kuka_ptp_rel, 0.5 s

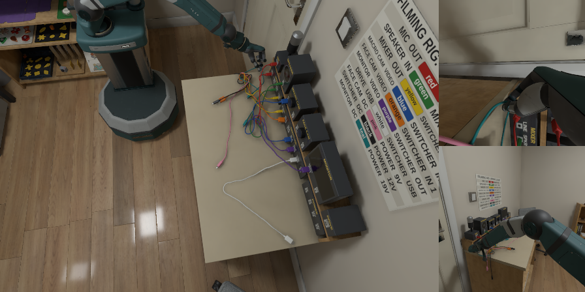R joints -70 54 74 -4 -52, 335 720 21, 59 26 -76, -33 94 6, 0, tips 15 41 125, 17 52 126, 6 45 63. Torso joints 506. Base. Camera 1091 352 996, -37 10 -92, 17 98 4

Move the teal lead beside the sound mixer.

PTP_REL {A1 -1.59, A2 -0.66, A3 -0.71, A4 5.03, A5 2.25}
GRIP(0.6)
SET_thumb({thumb_x 0.9, thumb_y 1.5, thumb_z -1.2})
SET_index({index_x 0.4, index_y -2.5, index_z -1.1})
